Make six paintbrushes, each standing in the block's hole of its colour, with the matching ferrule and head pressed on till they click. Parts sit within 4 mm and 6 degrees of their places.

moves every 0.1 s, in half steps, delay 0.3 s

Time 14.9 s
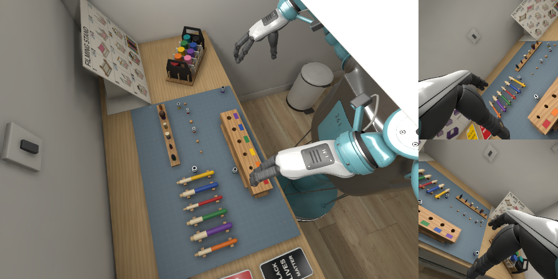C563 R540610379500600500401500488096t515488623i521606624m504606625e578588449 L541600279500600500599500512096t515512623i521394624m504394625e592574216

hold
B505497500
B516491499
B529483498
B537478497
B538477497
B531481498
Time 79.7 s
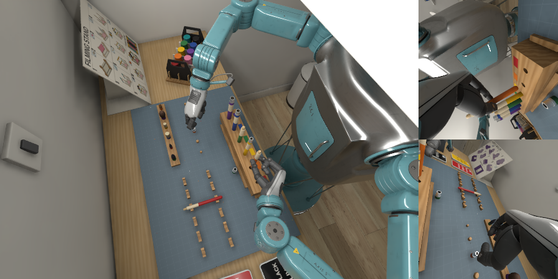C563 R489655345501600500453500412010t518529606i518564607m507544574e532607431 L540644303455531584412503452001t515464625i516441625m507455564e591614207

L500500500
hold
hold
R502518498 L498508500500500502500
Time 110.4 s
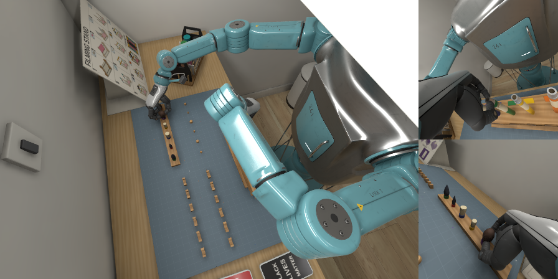C563 R455671361517595474424496436005t518532606i518560608m506545563e529621418 L531636332500600500433500426002t518466606i518442608m506456565e545586254

L498504500
hold
hold
hold
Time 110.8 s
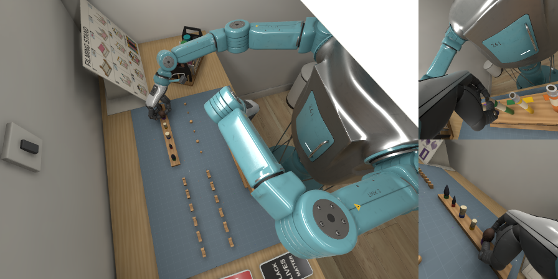C563 R455671361517595474424496436005t518532606i518560608m506545563e529621418 L531638332500600500433500426002t518466606i518442608m506456565e545587254

hold
R502472500 L500512500
R510442500 L500522498
R541428498500498500500 L501526496
R574432495502496500500 L499532496
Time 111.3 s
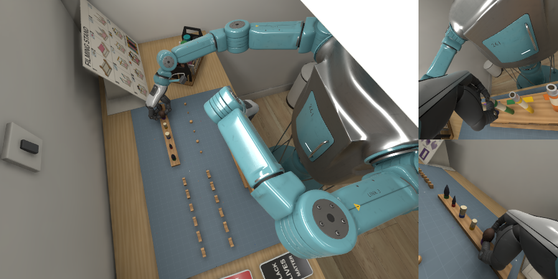C563 R455669361518595474424496435005t518532606i518560608m506545563e529620419 L531639332500600500433500426002t518466606i518442608m506456565e545588254

R594438494502494500500 L497538495
R600442493502494500500e537466577 L497540493
R602446492502494500500e536464566 L497540493
R602446492502494500500e534466556 L497536493
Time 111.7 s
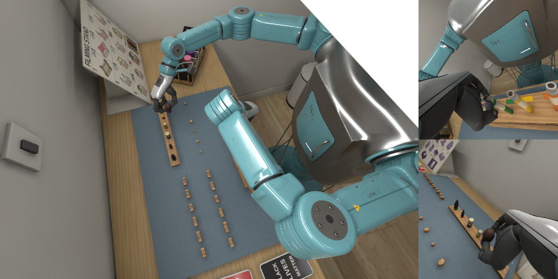C563 R468655361517595475425496434005t518532606i518560608m506545563e534613433 L531640332499600501433500426002t517466604i519441605m506456565e545589253

R600446493500494500500e533472548 L499524496
R600446493502494500500e532472541 L498512498i501505501m500499500
R601444491502494500500e529472535 L500500500t501500500i500502500m500499500
R602444492502494498500e526470528 L500492502t500500499i500499499m500501500
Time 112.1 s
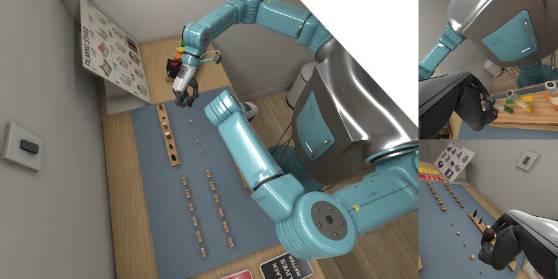C563 R490643359516596477428496431005t518532606i518560608m506545563e541606445 L531640331500600501433500426002t517465603i519441605m506456565e545589253

R602442494502492498500 L500488502t500501500i500498499m500501500
R598446493502492500500 L500486502t499502500i500498499
R578468494 L502486500t499503501i499497500
R551492496 L500482500t499502499
